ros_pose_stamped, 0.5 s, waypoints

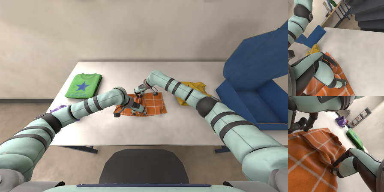R 516 31 13, 0 0 -100, 4 100 0, 0, tips 12 32 104, 14 44 105, 6 38 53. L 380 27 18, 0 -2 -100, 3 100 -2, 30, tips 13 -10 104, 13 -68 105, 6 -37 63. Base. Head 0 48. Camera 132 1 565, 58 0 -82, 0 -100 0
right_pose: {position: {x: 0.5160, y: 0.0306, z: 0.0125}, orientation: {x: 0.020, y: 1.000, z: -0.001, w: 0.001}}
right_gripper: {position: 0.0000}
right_thumb: {thumb_x: 0.0123, thumb_y: 0.0321, thumb_z: 0.1040}
right_index: {index_x: 0.0142, index_y: 0.0442, index_z: 0.1047}
right_middle: {middle_x: 0.0055, middle_y: 0.0379, middle_z: 0.0529}
left_pose: {position: {x: 0.3798, y: 0.0271, z: 0.0182}, orientation: {x: -0.016, y: -1.000, z: 0.009, w: 0.002}}
left_gripper: {position: 0.0298}
left_thumb: {thumb_x: 0.0127, thumb_y: -0.0101, thumb_z: 0.1045}
left_index: {index_x: 0.0131, index_y: -0.0684, index_z: 0.1051}
left_middle: {middle_x: 0.0055, middle_y: -0.0366, middle_z: 0.0627}
base: {forward: 0.0000, left: 0.0000, turn_left: 0.000}
head: {pan: -0.001, tilt: 0.836}

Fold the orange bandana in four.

right_pose: {position: {x: 0.5161, y: 0.0298, z: 0.0100}, orientation: {x: 0.020, y: 1.000, z: -0.001, w: 0.001}}
right_gripper: {position: 0.0006}
right_thumb: {thumb_x: 0.0147, thumb_y: 0.0517, thumb_z: 0.0956}
right_index: {index_x: 0.0176, index_y: 0.0253, index_z: 0.0951}
right_middle: {middle_x: 0.0055, middle_y: 0.0379, middle_z: 0.0528}
left_pose: {position: {x: 0.3801, y: 0.0276, z: 0.0102}, orientation: {x: -0.018, y: -1.000, z: 0.008, w: 0.002}}
left_gripper: {position: 0.0300}
left_thumb: {thumb_x: 0.0129, thumb_y: -0.0102, thumb_z: 0.1045}
left_index: {index_x: 0.0130, index_y: -0.0686, index_z: 0.1051}
left_middle: {middle_x: 0.0055, middle_y: -0.0366, middle_z: 0.0628}
base: {forward: 0.0001, left: -0.0002, turn_left: 0.000}
